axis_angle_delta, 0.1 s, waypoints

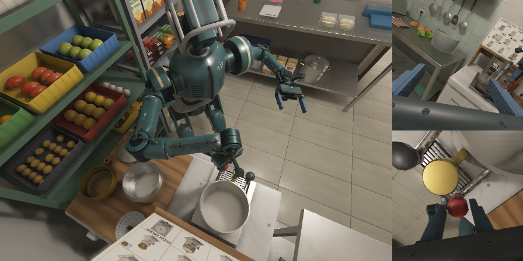R 467 -130 178, -1 0 -100, 9 -100 0, 42. L 403 286 207, 86 -51 -7, -48 -84 25, 110. Base. Camera 661 -325 863, -49 21 -84, 48 88 -6

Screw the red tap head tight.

right position: 0.0 0.0 0.0; rotation: -0.38 0.14 -0.92 0.2; gripper: 2.2
left position: 0.0 0.0 0.0
base: 0.0 -0.1 0.0
